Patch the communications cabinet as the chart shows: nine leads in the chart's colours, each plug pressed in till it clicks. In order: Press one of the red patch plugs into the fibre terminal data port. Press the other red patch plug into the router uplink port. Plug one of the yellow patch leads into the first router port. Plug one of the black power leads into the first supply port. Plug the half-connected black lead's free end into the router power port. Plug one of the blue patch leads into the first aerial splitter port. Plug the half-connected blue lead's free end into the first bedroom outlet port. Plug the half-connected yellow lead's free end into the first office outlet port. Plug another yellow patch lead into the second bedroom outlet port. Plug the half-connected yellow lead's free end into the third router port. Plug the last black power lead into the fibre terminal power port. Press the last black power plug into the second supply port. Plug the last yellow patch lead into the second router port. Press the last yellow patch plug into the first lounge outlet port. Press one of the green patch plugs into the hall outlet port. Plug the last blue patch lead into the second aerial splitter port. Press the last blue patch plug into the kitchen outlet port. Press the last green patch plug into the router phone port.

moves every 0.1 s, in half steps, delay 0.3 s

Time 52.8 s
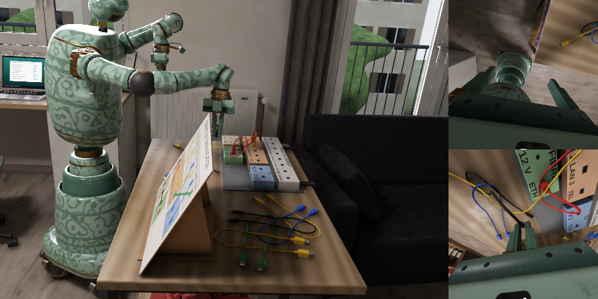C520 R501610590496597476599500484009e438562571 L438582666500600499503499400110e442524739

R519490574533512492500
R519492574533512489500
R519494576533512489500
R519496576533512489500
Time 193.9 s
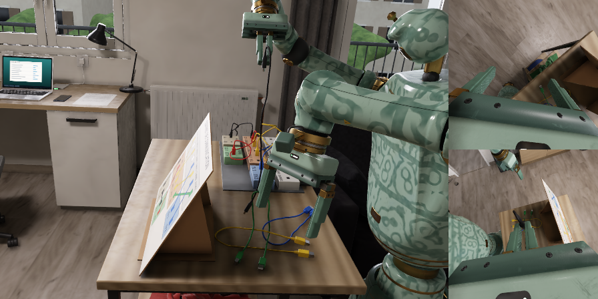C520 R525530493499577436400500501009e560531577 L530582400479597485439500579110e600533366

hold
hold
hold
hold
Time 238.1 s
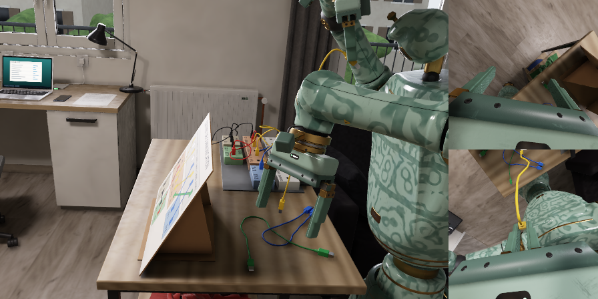C520 R571522470524597494526500597014e579500536 L530582400479597485439500579110e600533366

hold
hold
hold
hold
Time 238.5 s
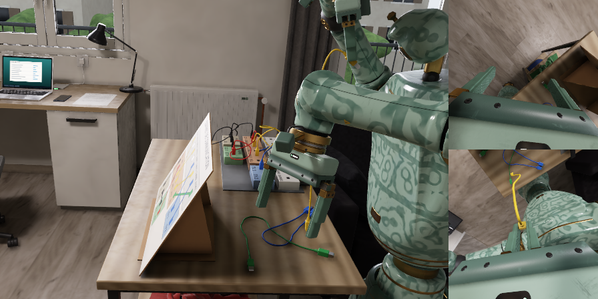C520 R571522470524597494526500597014e579500536 L530582400479597485439500579110e600533366

hold
hold
hold
hold
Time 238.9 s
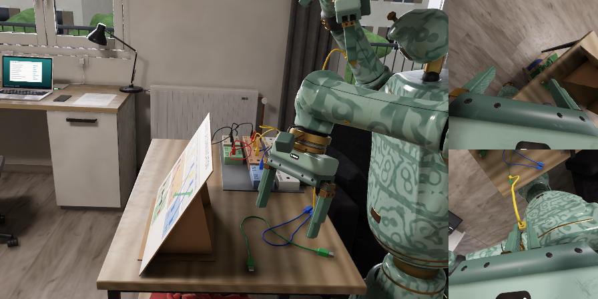C520 R571522470524597494526500597014e579500536 L530582400479597485439500579110e600533366

hold
hold
hold
hold
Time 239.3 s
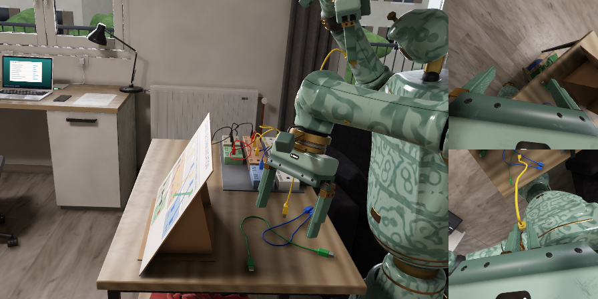C520 R571522470524597494526500597014e579500536 L530582400479597485439500579110e600533366

hold
hold
hold
hold
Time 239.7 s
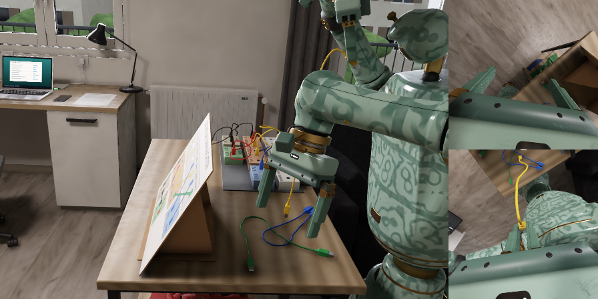C520 R571522470524597494526500597014e579500536 L530582400479597485439500579110e600533366

hold
hold
hold
hold
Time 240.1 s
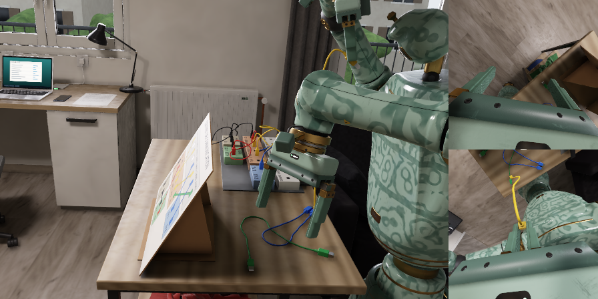C520 R571522470524597494526500597014e579500536 L530582400479597485439500579110e600533366

hold
hold
hold
hold
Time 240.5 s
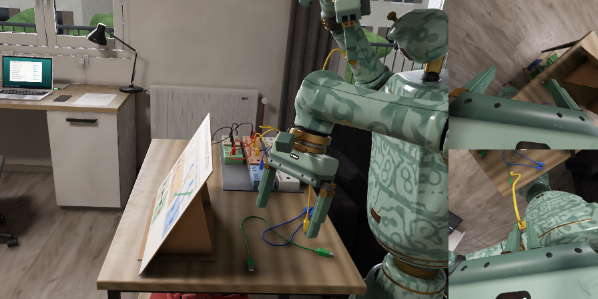C520 R571522470524597494526500597014e579500536 L530582400479597485439500579110e600533366

hold
hold
hold
hold
